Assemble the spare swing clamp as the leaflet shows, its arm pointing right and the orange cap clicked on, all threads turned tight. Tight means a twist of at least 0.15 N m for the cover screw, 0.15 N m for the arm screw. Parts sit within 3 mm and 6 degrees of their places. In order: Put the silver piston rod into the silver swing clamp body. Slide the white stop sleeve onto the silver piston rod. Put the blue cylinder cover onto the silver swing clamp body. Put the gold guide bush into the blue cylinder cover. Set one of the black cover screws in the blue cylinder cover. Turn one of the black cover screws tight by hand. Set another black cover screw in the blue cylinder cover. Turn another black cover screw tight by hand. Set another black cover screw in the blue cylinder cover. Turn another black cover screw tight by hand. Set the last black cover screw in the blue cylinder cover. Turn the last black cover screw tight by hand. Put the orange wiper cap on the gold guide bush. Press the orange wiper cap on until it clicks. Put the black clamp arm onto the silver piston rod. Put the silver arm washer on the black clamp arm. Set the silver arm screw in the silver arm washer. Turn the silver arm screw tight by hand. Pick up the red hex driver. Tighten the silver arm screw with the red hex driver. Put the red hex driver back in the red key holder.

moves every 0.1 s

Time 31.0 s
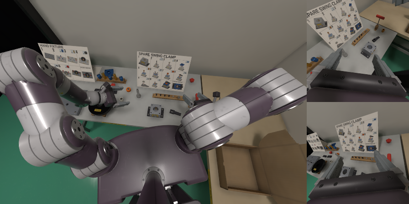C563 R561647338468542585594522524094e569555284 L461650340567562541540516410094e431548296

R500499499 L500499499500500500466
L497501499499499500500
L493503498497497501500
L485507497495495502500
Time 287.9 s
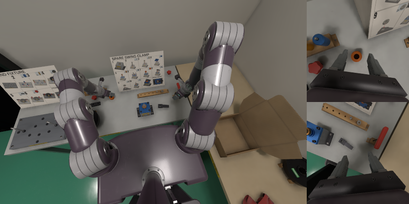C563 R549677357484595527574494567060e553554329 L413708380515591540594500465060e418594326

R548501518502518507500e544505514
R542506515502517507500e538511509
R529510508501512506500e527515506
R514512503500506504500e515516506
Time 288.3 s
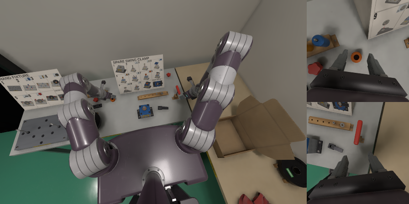C563 R563689361482593533586499551060e570566334 L413718379515591539593500464060e417603326

R505509501e505512503
Re499506499
Re497502497
Re496501496
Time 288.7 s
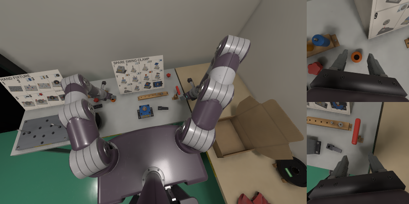C563 R565692361482593533587499550060e572569336 L413719379515591540594500465060e417604326

Re496501496
Re497501497
Re497501497
Re498501499
Re499501500
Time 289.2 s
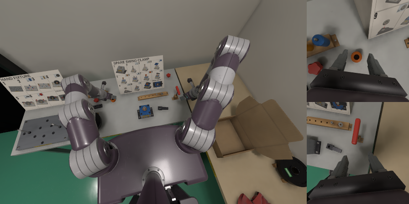C563 R564692361482593533586499550060e572570336 L413719379515591540594500465060e417605326

R500499499500500500500
L500503498
L500507498
L500513499
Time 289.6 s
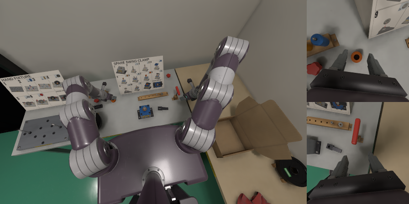C563 R564693361482593533587499550060e573571337 L413722379515591540594500465060e417607326

L500516499
L500516499500500500500
L499514499
L499510499500500500500
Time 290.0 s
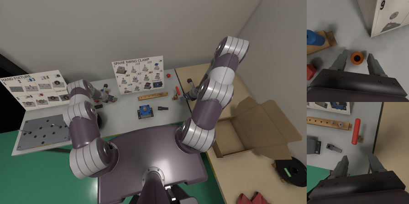C563 R565693361482593533587499550060e573571337 L413729379515591539593500464060e417615326

L500506499
hold
hold
hold
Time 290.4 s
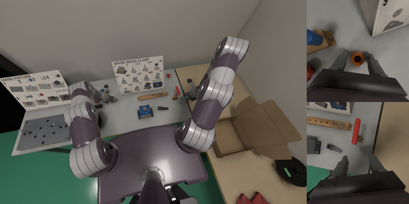C563 R565693361482593533587499550060e573571337 L413731380515591539593500464060e417616326

L500499498500500500460
L500499498500500500460
L500499499500500500460
L500499499500500500490
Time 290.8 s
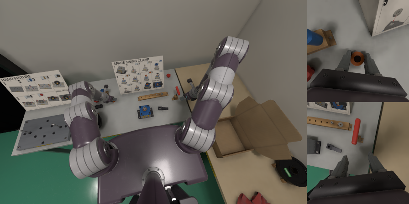C563 R565693361482593533587499550060e573571337 L413731380515591539593500464041e417616326

L500499499500500500490
L500494498500500500490
L500488498
L500484498
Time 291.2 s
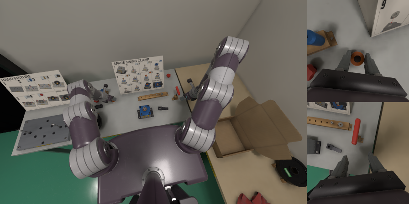C563 R565693361482593533586499550060e573571337 L413728379515591539593500464041e417614326

L500483498
L501488499
hold
hold
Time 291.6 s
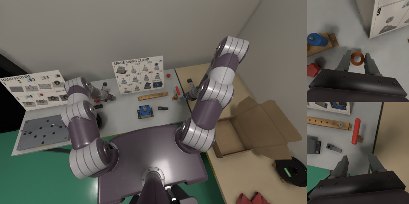C563 R564693361482593533587499550060e573571337 L413724380515591539593500465041e417610327

L500500498
hold
L500494498
L500488498
